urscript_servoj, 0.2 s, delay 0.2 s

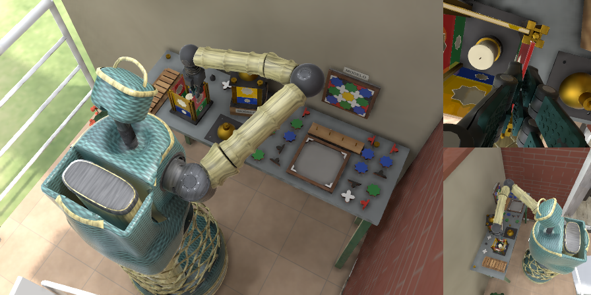R joints 113 26 79 127 -74 -79 -81, 498 48 162, 1 -1 -100, -4 -100 1, 3. Torso joints 616. Base. Camera -401 -694 1678, 40 29 -87, 49 -87 -6
servoj([1.9676, 0.4617, 1.3817, 2.2148, -1.2921, -1.3712, -1.4161])
rq_move(248)
set_torso([0.616])
set_base([0.000, 0.000, 0.0000])

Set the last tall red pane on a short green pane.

servoj([1.9638, 0.4620, 1.3726, 2.2172, -1.3022, -1.3631, -1.4145])
rq_move(255)
set_base([0.000, 0.000, 0.0001])
